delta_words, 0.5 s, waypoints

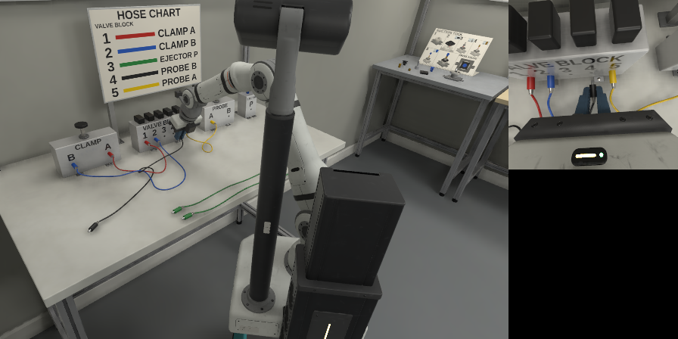R -251 607 1161, -36 86 36, 71 0 70, 12. Base. Camera 1513, 4 54 84, 100 -7 0

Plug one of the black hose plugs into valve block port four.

R left 13 away 12 ccw 1 close 12 B500500500
